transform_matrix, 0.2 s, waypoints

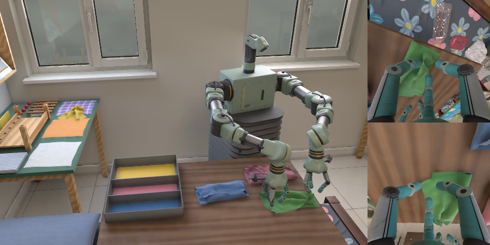R 650 -212 59, 5 0 -100, -68 73 -3, 37, tips 0 -27 147, 23 13 147, -23 13 147. L 660 -17 72, 20 -4 -98, 76 64 13, 34, tips 0 25 146, 22 -13 147, -22 -13 147. Base. Camera 1482 -897 973, -84 29 -47, 34 94 -2
right matrix: -0.730 -0.682 0.050 0.650 -0.682 0.731 0.003 -0.212 -0.038 -0.032 -0.999 0.059; gripper: 0.037; thumb: 0.000 -0.027 0.147; index: 0.023 0.013 0.147; middle: -0.023 0.013 0.147
left matrix: -0.618 0.762 0.195 0.660 0.771 0.635 -0.039 -0.017 -0.153 0.127 -0.980 0.072; gripper: 0.034; thumb: 0.000 0.025 0.146; index: 0.022 -0.013 0.147; middle: -0.022 -0.013 0.147
base: 0.000 0.000 0.000

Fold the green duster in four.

right matrix: -0.587 -0.809 0.010 0.661 -0.809 0.587 0.002 -0.203 -0.007 -0.007 -1.000 0.048; thumb: 0.000 -0.027 0.146
left matrix: -0.555 0.809 0.192 0.652 0.819 0.572 -0.041 -0.020 -0.143 0.135 -0.980 0.062
